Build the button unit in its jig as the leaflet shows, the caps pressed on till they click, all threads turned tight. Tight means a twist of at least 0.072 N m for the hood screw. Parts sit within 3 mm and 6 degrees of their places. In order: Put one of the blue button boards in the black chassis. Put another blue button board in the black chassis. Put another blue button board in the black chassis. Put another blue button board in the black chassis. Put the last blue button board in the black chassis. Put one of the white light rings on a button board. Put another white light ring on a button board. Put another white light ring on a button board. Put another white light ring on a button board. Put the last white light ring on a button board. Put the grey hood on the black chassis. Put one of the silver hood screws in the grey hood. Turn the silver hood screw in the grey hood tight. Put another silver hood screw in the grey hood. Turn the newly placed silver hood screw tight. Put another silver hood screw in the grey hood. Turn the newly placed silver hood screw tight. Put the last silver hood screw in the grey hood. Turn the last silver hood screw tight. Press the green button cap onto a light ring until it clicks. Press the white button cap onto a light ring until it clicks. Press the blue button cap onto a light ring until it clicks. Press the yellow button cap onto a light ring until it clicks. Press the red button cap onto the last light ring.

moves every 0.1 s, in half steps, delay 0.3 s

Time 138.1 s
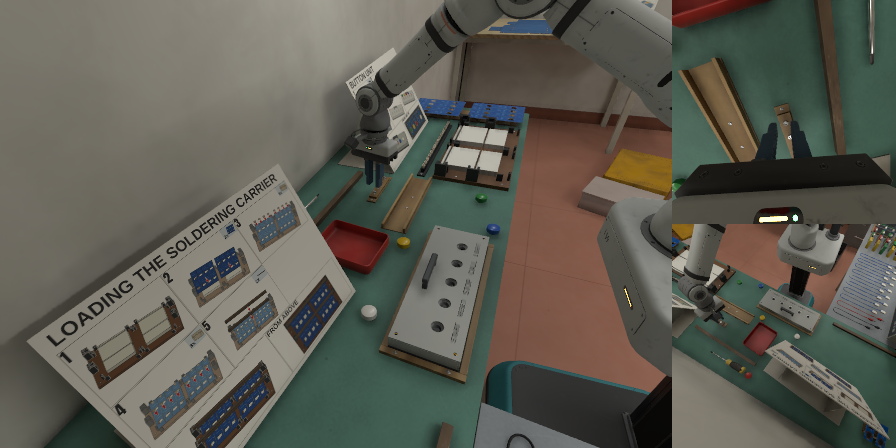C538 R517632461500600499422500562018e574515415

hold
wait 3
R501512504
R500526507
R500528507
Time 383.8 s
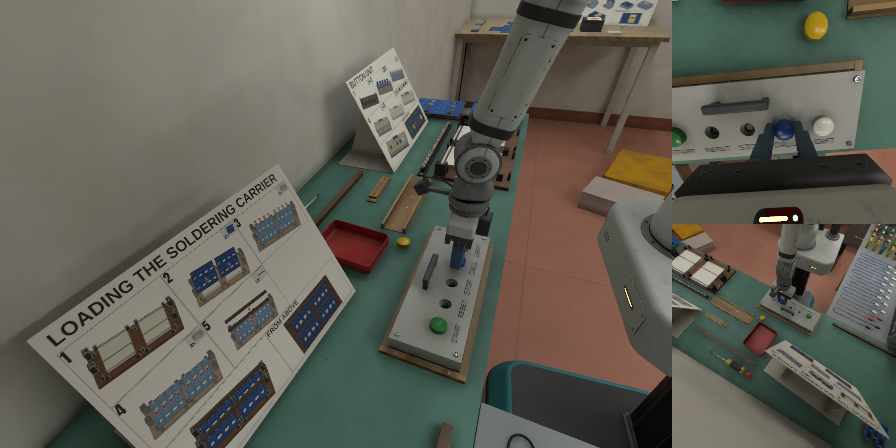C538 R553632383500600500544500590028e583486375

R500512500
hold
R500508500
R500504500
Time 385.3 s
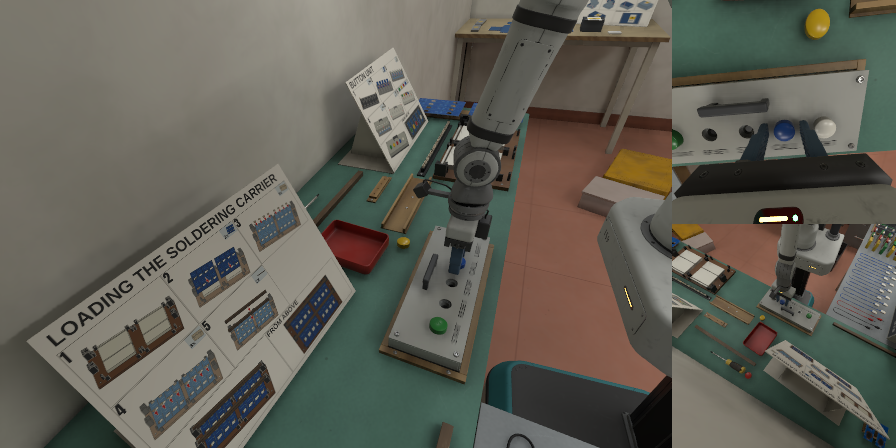C538 R553634383500600500544500590044e582487376

R499468513500494500500
R496476529500482500500
R488488545500472500500
R479496557500468500500
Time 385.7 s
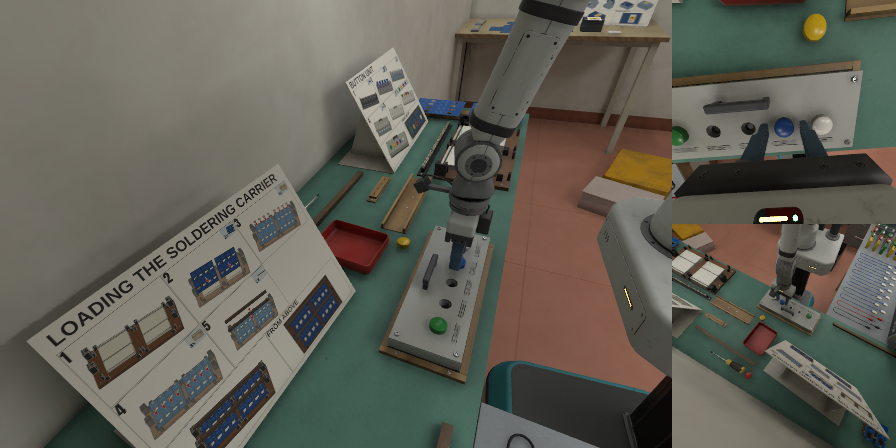C538 R553630383500600500544500590044e584485375

R470498555500466500500
R467500543500464500500
R464500533502464499500
R461500532503464500500
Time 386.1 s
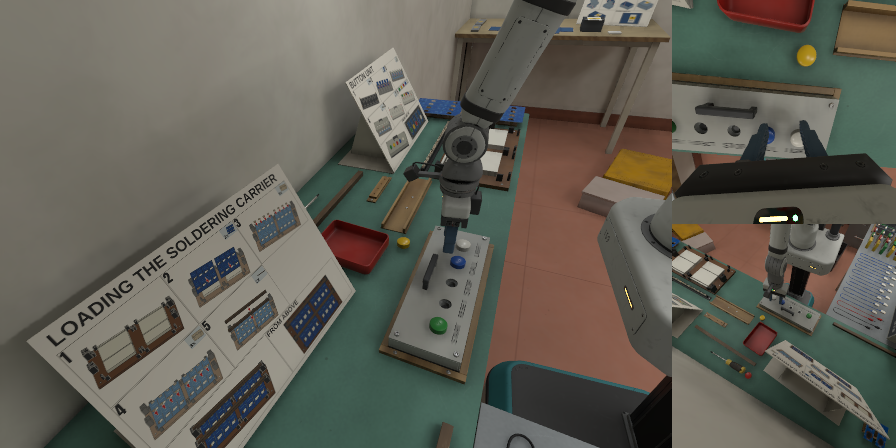C538 R549628394500600500524500597044e587484380

R457498533501464502500
R453500533500464500500
R454500532500466500500
R459502529500470500500
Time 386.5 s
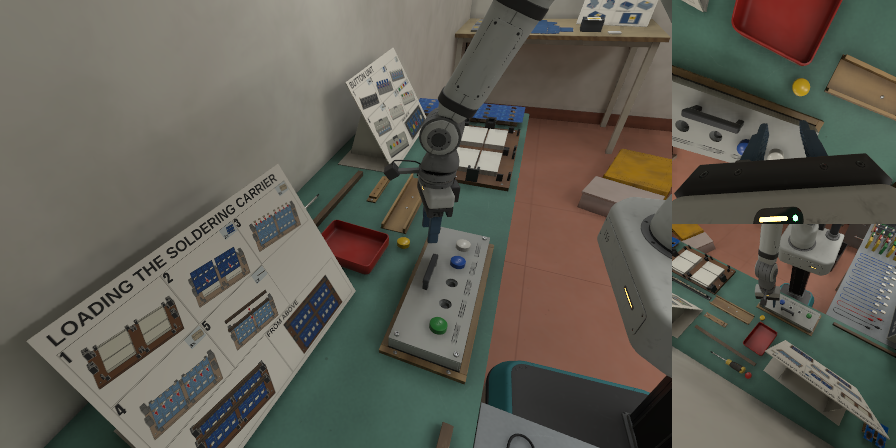C538 R541628402500600500496500600044e584487384

R467508523500476500500
R477520516501484502500
R487524509501492502500
R495522503
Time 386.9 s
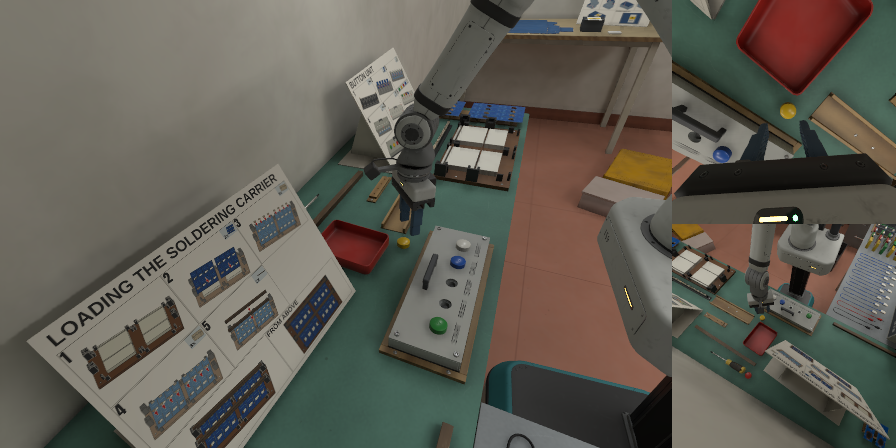C538 R531628408500600500472500596044e580491387

R500514500
R502506499500500500500
hold
R500500500
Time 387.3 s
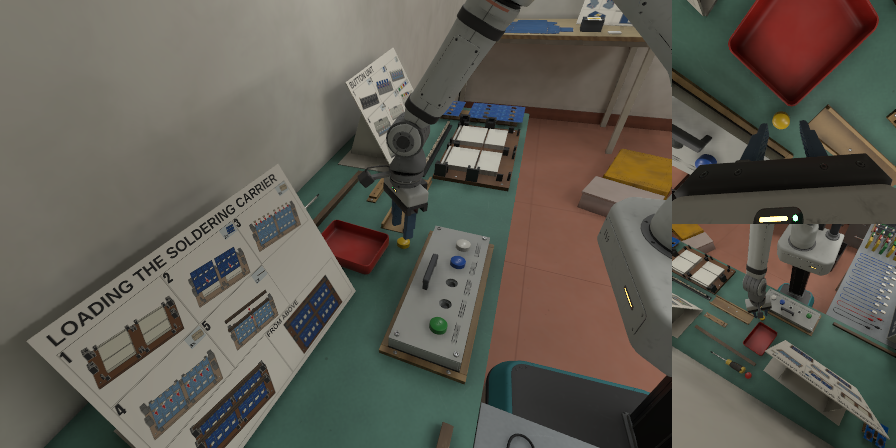C538 R529633410500600500467500594044e576496389

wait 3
R502510499
R502520496
R502528496
R502530496
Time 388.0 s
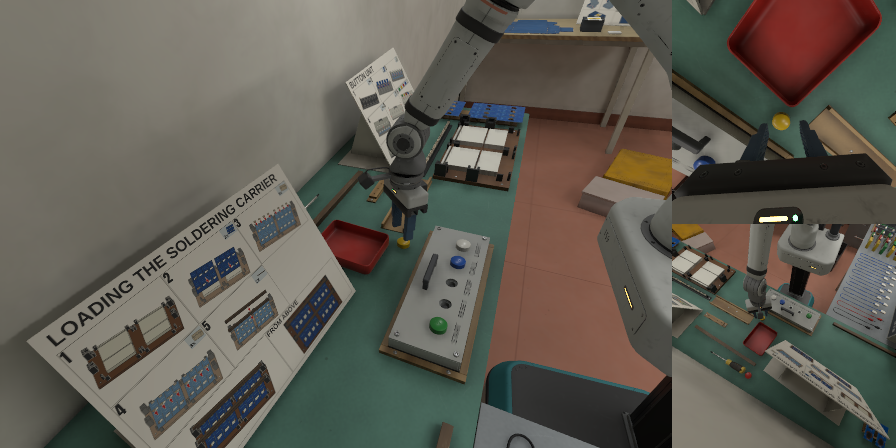C538 R529633410500600500467500594044e575496390

R500524497
R500514500
R500506500
hold
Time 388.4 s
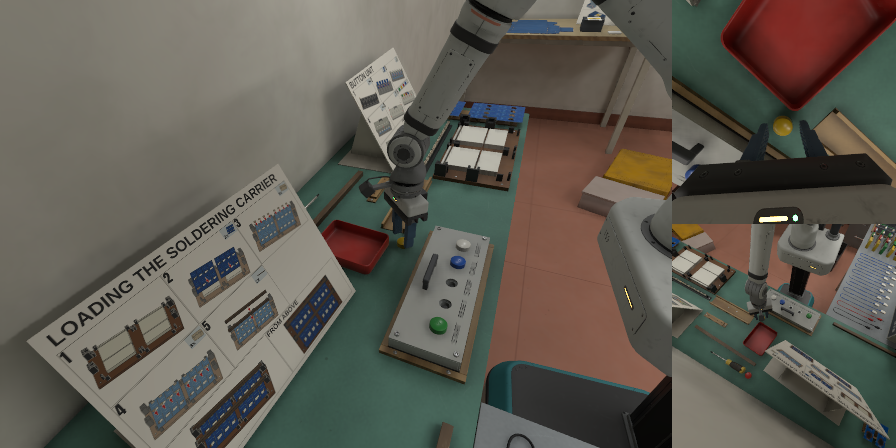C538 R529639409500600500467500594044e573500390

hold
R500498500500500500474
hold
hold
hold
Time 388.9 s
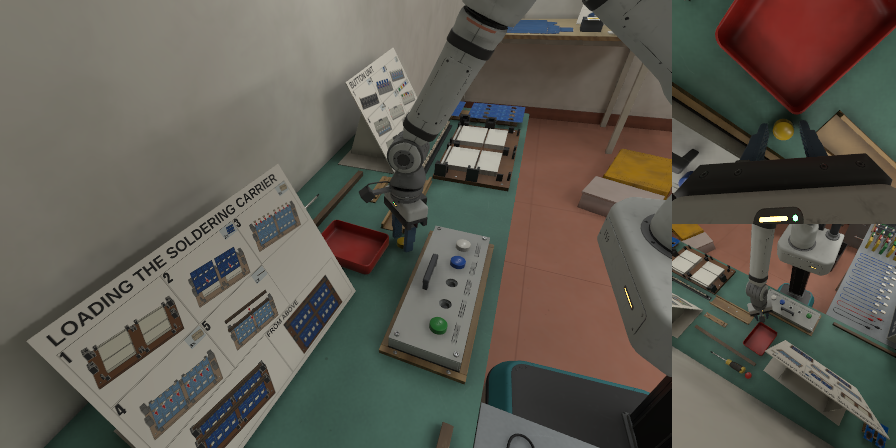C538 R529641409500600500467500594044e571501391

hold
hold
hold
hold
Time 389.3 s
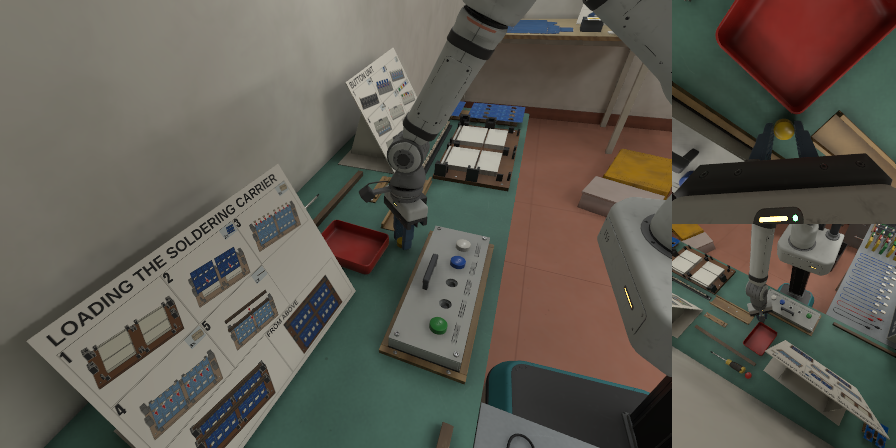C538 R529641409500600500467500594029e572501391

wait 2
R502482499
R500462497
R503434490
R507416478
R509414454500506500500
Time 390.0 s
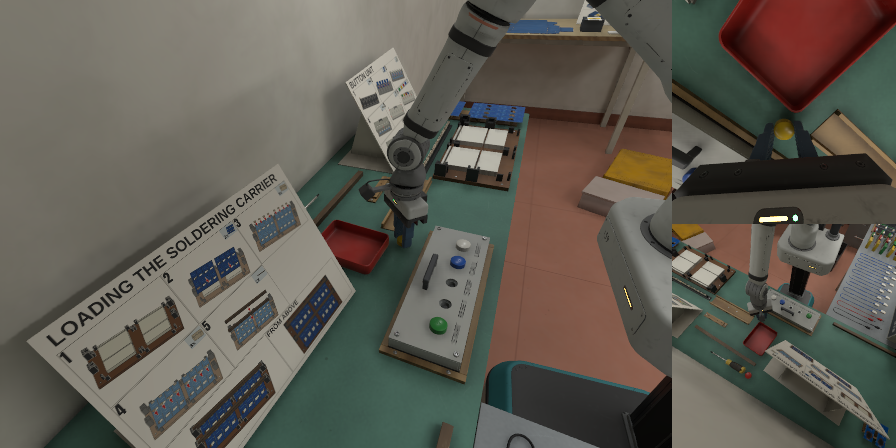C538 R529638409500600500467500594028e572500390

R515426431500514500500
R517450412499520498500
R520472400499522498500
R520488396500522500500
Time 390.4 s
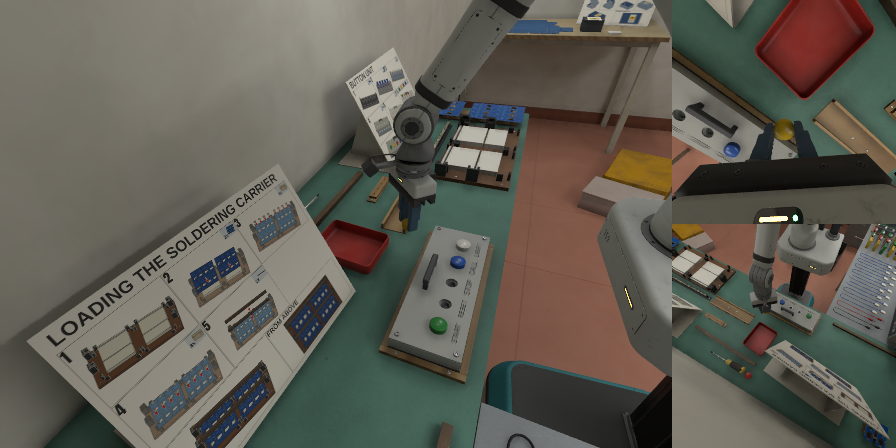C538 R531621402499600500470499595028e582489384

R521496395498522501500
R522502396497522500500
R520508403497520500500
R515520424499516498500
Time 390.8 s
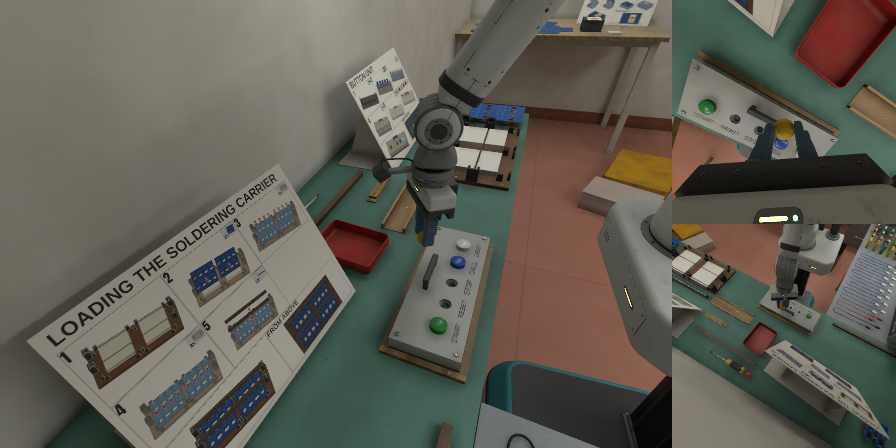C538 R535615380500600501486499599028e589481371

R511534446500512500500
R507546468
R503548483
R500538493
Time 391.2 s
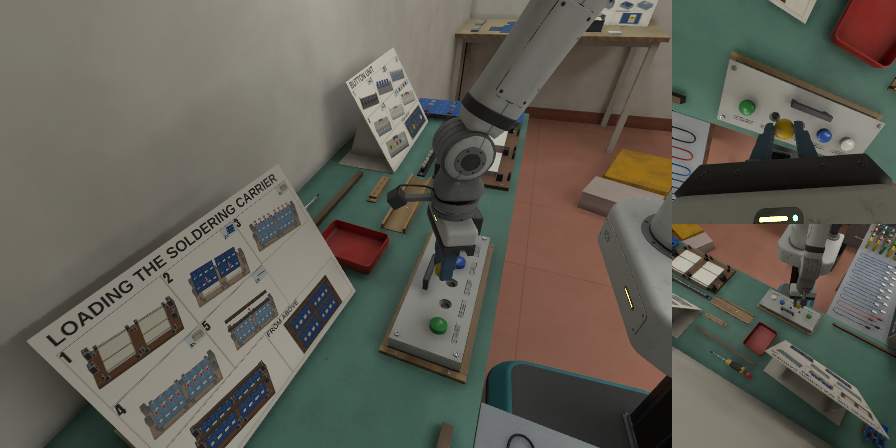C538 R539618361500600501500499600028e589480361

R499526498
R500512500
hold
hold
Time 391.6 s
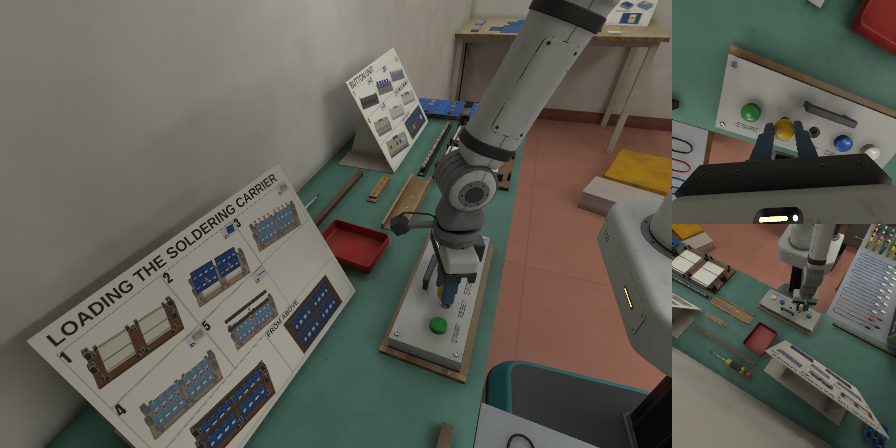C538 R540627358500600500501500600028e582485359

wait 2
R500500500
R503504500
R503508500
R503510500
R502510499
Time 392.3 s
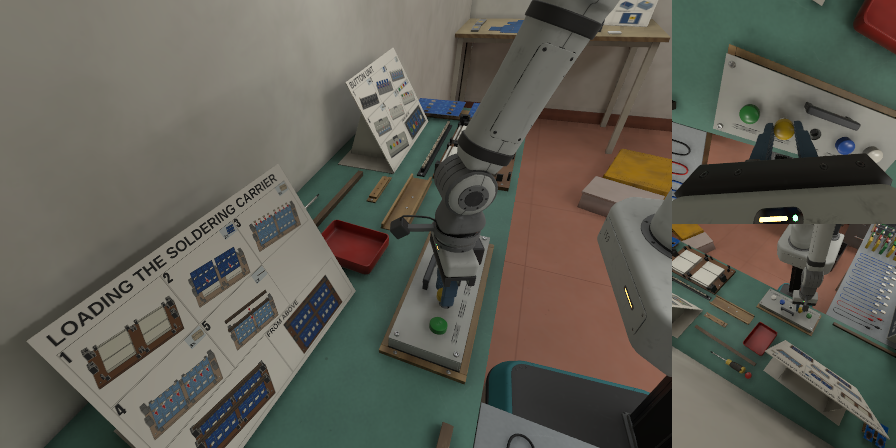C538 R540629358500600500501500600028e581486359

R500510500
R500508500
R500508500
R500508500
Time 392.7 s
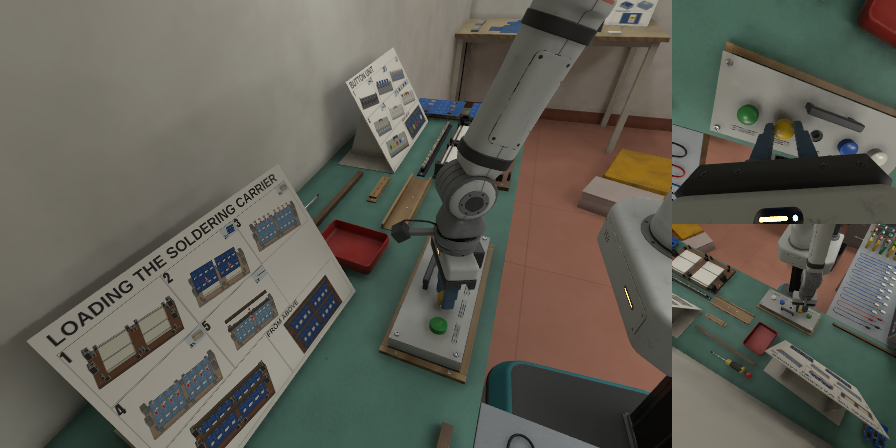C538 R540631358500600500501500600028e579487359

R500510500
R500510500
R500512500
R498514501
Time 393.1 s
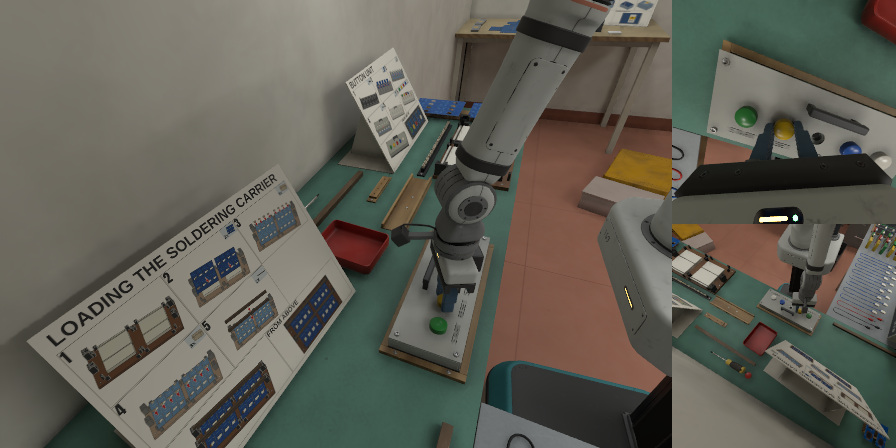C538 R540633358500600500501500600028e578488359

hold
R498510501
R498506501
R498504501
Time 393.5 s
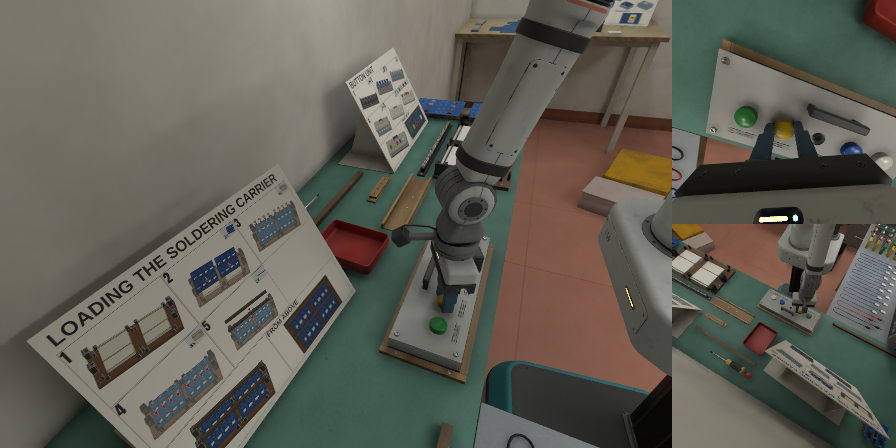C538 R540633358500600500501500600028e577489359

hold
hold
R500500500
hold
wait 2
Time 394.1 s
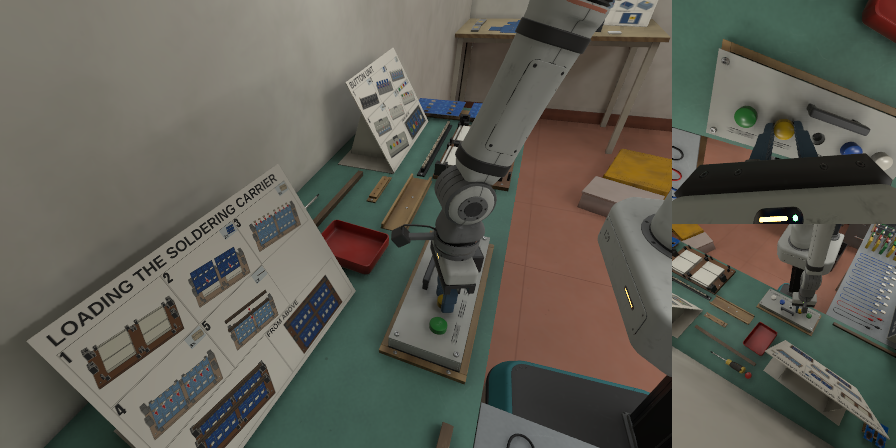C538 R540633358500600500501500600028e578489359

R500500500500500500516
hold
hold
hold
hold
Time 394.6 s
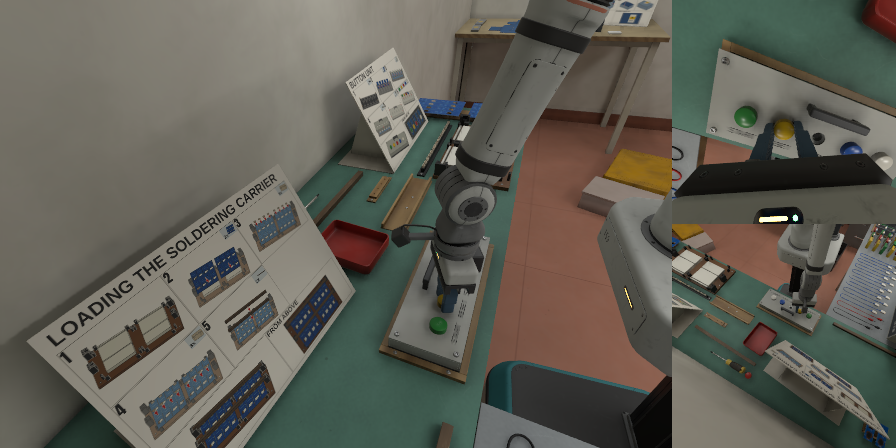C538 R540633358500600500501500600029e578489359

R500500500
R500494500
R500480500
R496462508
R486442522500498500500
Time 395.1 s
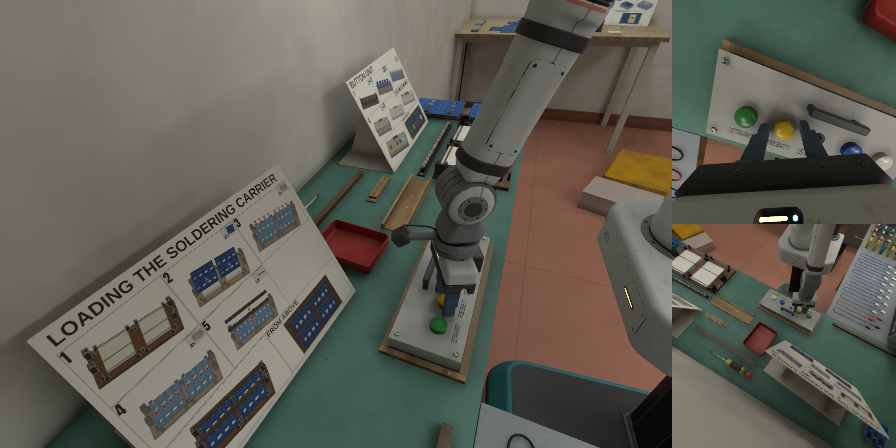C538 R540633358500600500501500600044e578489359

R476440542500496500500
R460462565500492500500
R447486581500490500500
R443498589500490500500
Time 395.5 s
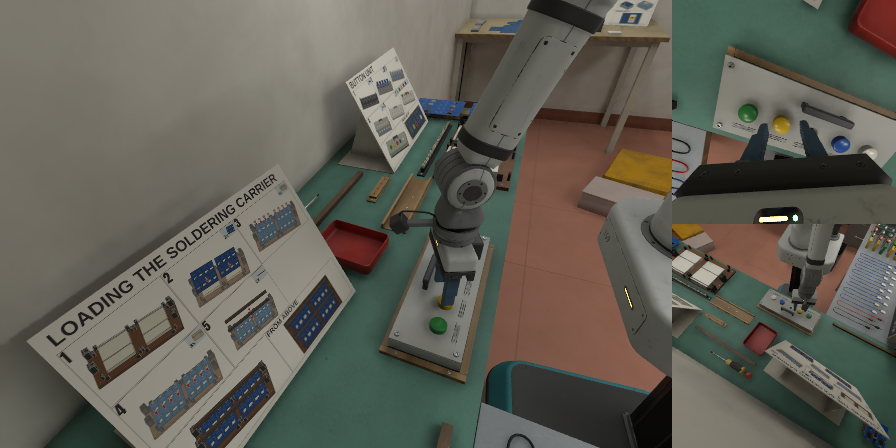C538 R539625360500600500500500600044e583484360

R446500590500490500500
R444500588500490500500
R444500588502490499500
R444500588503490500500
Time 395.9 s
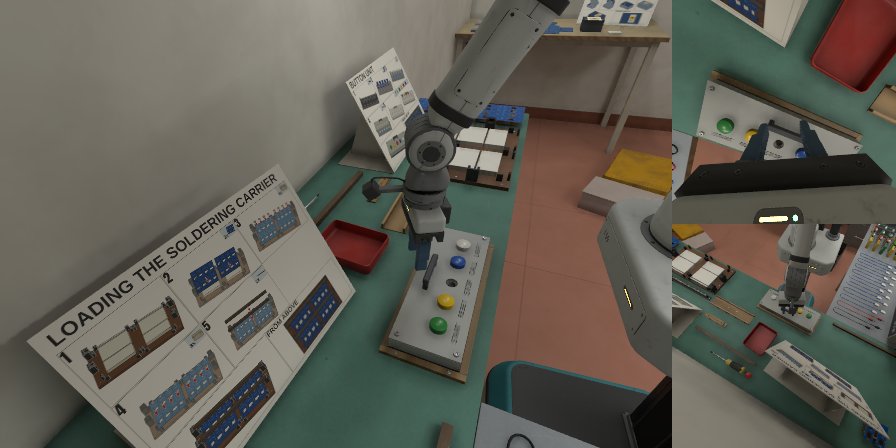C538 R529620376500600500494500600044e582485369

R444500588501490502500
R444500588501490502500
R442500587500488500500
R435500582500488500500
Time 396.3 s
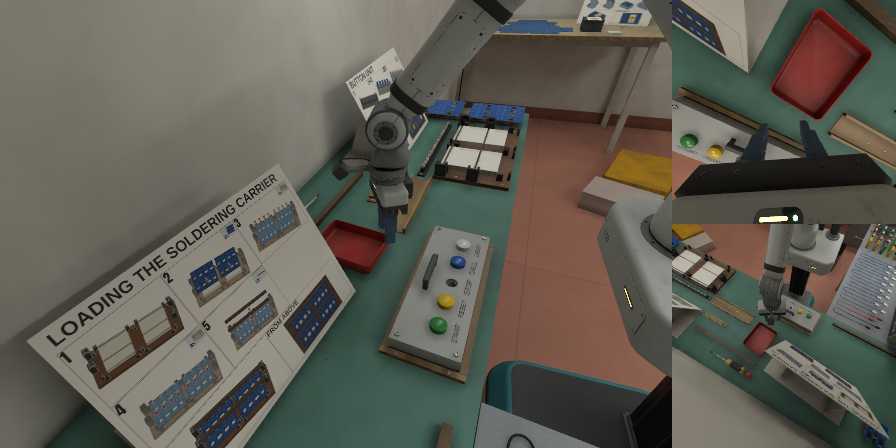C538 R516620396500600500486500599044e576492379

R430500574501488502500
R420500564501488504500
R409498547499488508500
R399500527498488514500
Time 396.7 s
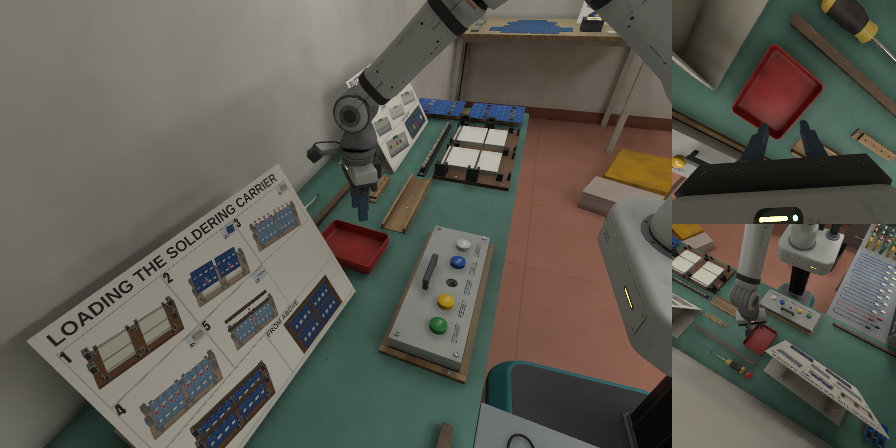C538 R503620415500600499477501597044e570502389

R396500505495488518500
R395498483494488519500
R397500472494490519500
R403504466494490519500
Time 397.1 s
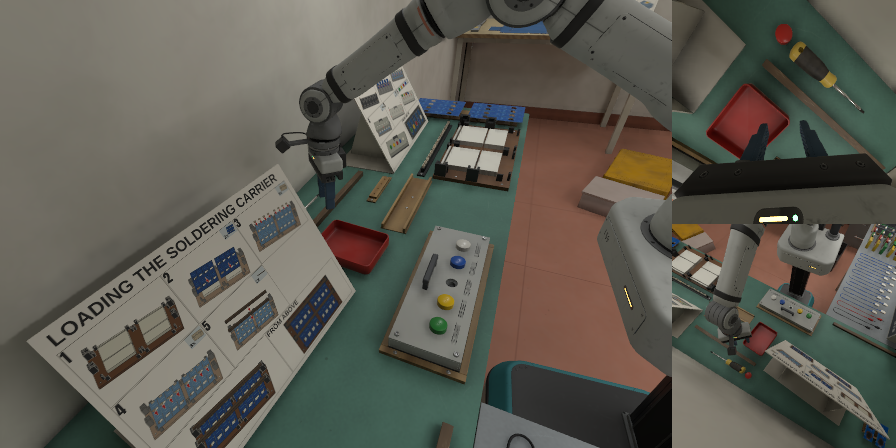C538 R484620425495600498468501595044e562516395

R414510468494492516500
R436522474496494512500
R456536482497496510500
R475544488
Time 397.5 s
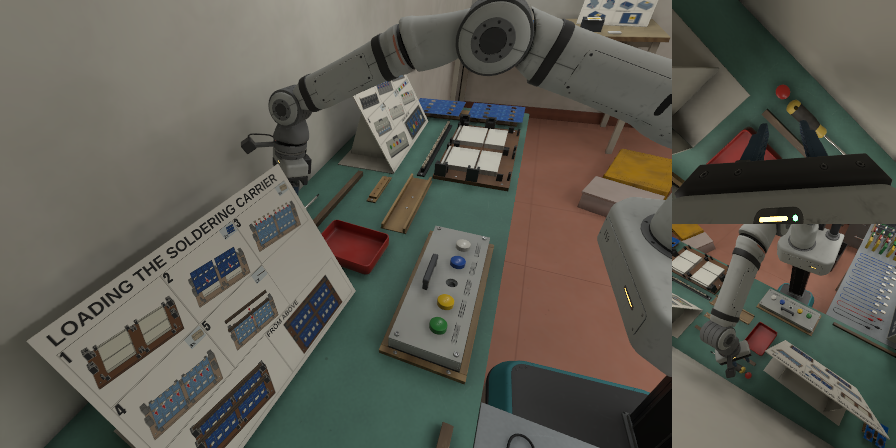C538 R461620421483598492460500592044e554531394

R488544494
R496532498
R497518500
R500508500
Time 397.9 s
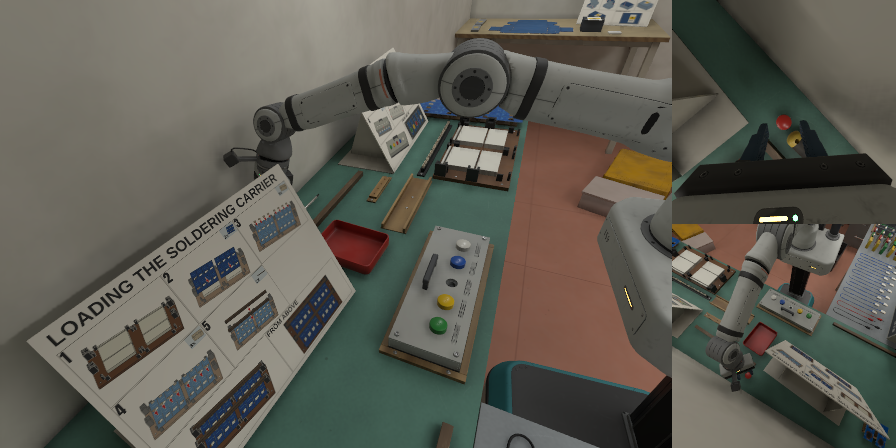C538 R451627417477597489457500590044e549546393

hold
hold
hold
hold
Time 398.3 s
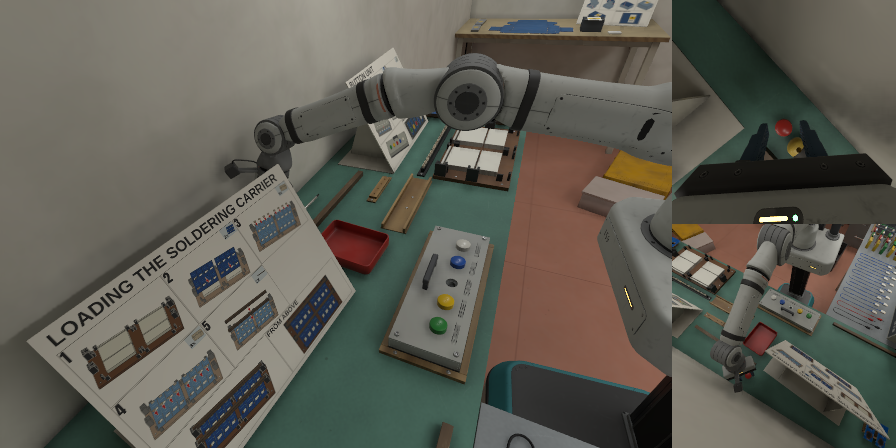C538 R450633417477597489457500591044e548550393

R506508501
R508520501
R506528501
R503530500
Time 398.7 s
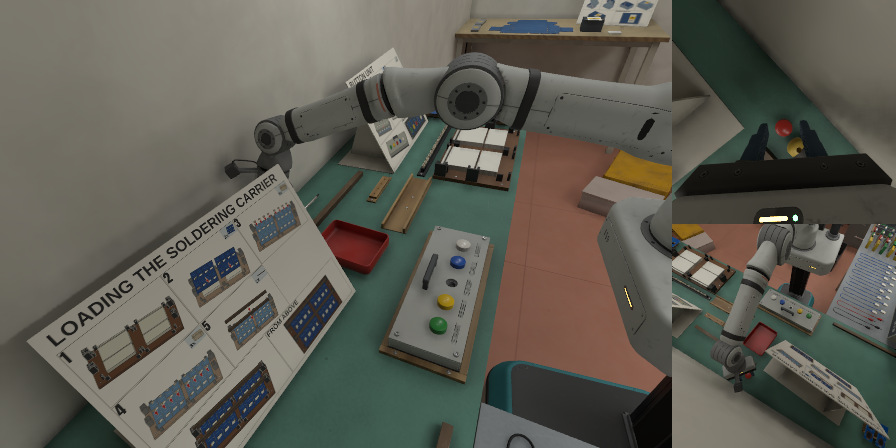C538 R450633417477597489457500591044e548549393

R500524500
R500516500
hold
hold
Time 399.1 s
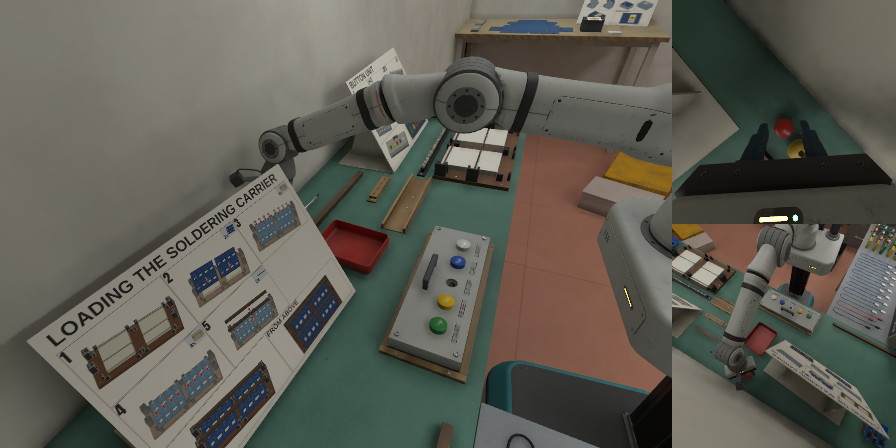C538 R452639417477597489457500591044e548551394

R500498500500500500474
hold
hold
hold
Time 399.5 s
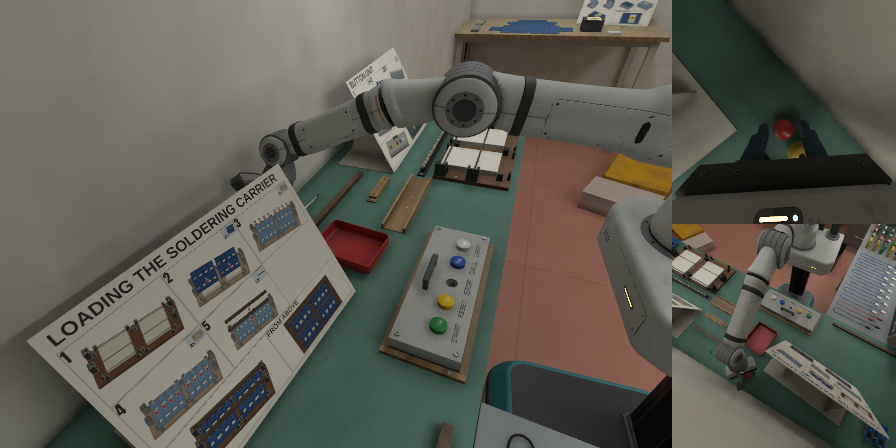C538 R452640417477597489457500591044e548553394

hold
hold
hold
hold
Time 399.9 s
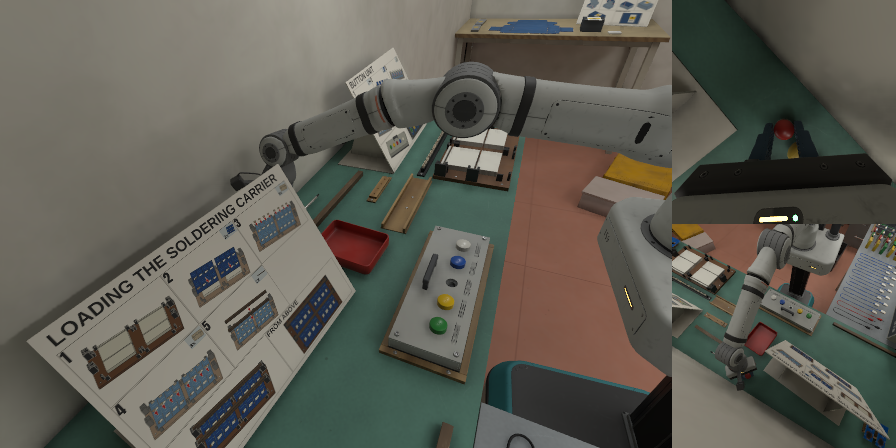C538 R451640417477597489457500591029e548553394

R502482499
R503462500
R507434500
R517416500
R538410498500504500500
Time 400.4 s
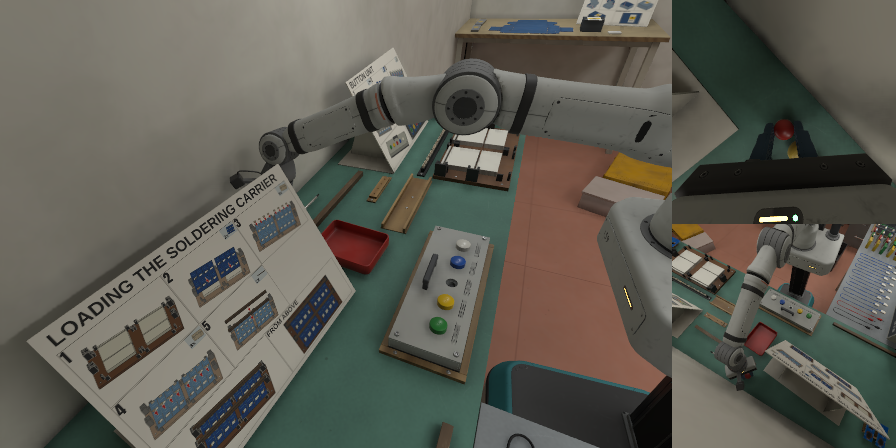C538 R451637417476597489458500591028e548552394

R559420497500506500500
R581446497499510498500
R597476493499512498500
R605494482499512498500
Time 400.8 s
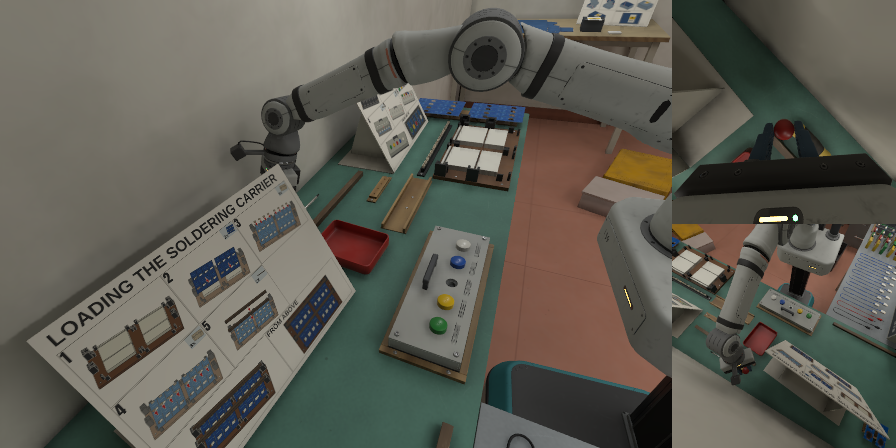C538 R457620417476596490459499591029e552534393

R604498471499510498500
R601500459500512497500
R596502452500514497500
R593500444500514500500
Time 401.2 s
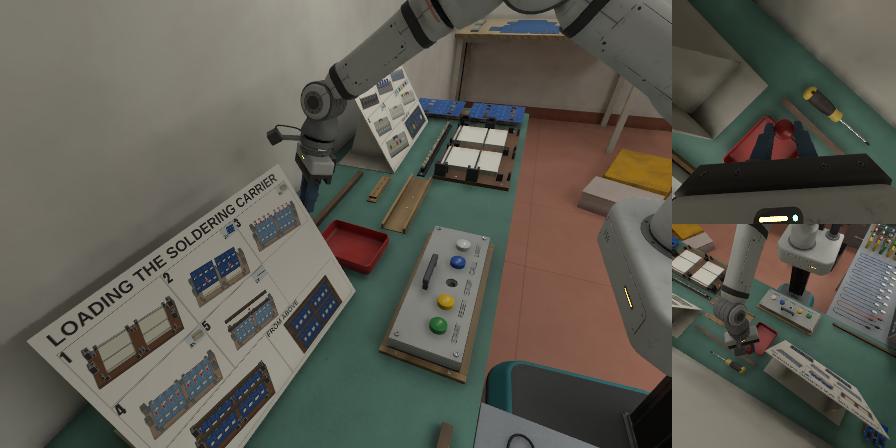C538 R478615414475596491467500595028e564510391

R592500443500514500500
R591500441499514498500
R587500439499512498500
R587500439499512498500
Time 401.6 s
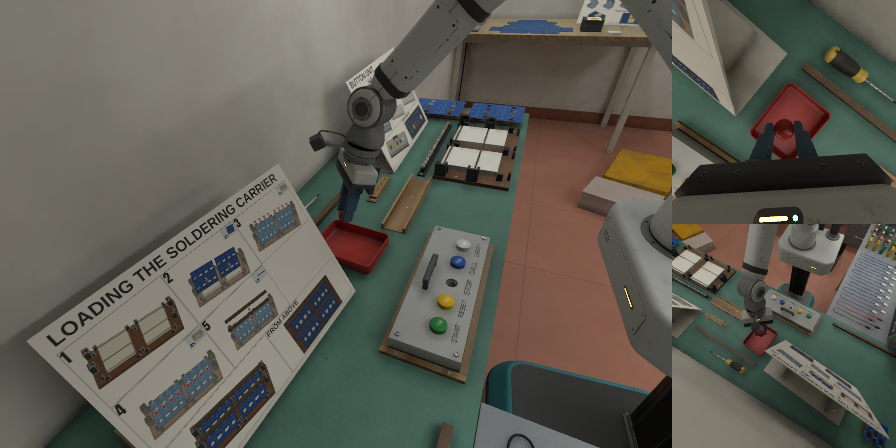C538 R499615403474596494477499597028e575494385

R588500438499512498500
R588500438499512498500
R587502439500512500500
R582504440500512500500
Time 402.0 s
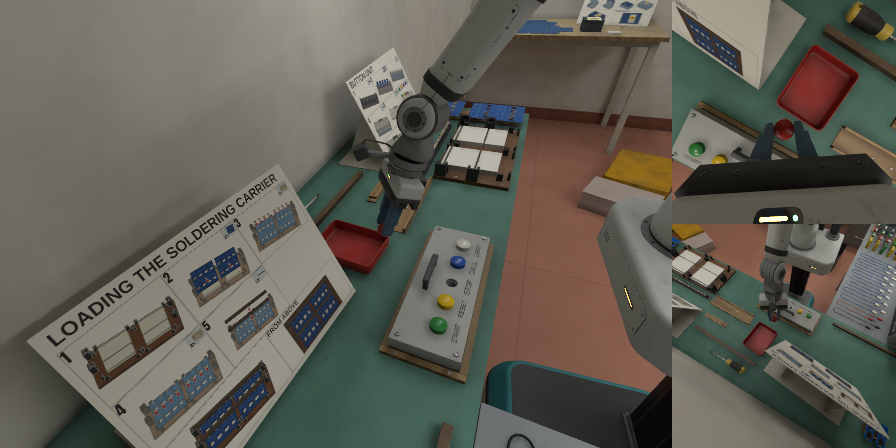C538 R519615390474597497487500599028e586484377

R574506445499512498500
R554512462499508498500
R534520476499506498500
R522524482
